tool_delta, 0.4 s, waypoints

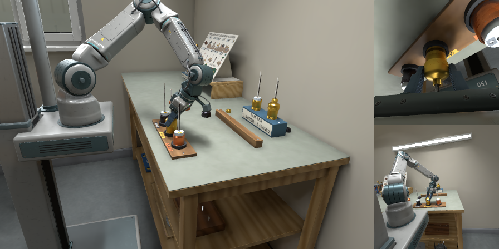R -52 363 893, -46 86 22, -42 1 -91, 46. Base. Camera 432, 1 39 92, 100 -2 0

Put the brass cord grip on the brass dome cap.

R499501497502501504515 B500500499
